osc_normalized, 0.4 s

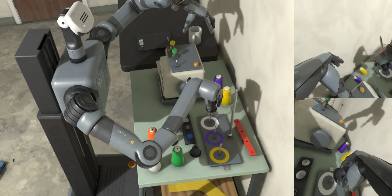R 591 20 120, 0 0 -100, 38 92 0, 26, tips 17 28 123, 26 69 125, 6 70 125, -14 62 121. L 538 210 405, 0 0 -100, -100 0 0, 96, tips 17 13 122, 29 -106 123, 6 -107 125, -18 -107 121. Camera 430 -995 1184, -9 71 -70, 100 4 -8

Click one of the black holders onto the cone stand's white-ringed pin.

[-0.017, -0.005, -0.063, 0.000, 0.000, 0.000, 0.78, 0.000, 0.000, 0.000, 0.000, 0.000, 0.000, 0.000, 0.000, 0.000, 0.000, 0.000, 0.000, 0.000, 0.000, 0.000, 0.000, 0.000, 0.000, -1.00, 0.000, 0.000, 0.000, 0.000, 0.000, 0.000, 0.000, 0.000, 0.000, 0.000, 0.000, 0.000]
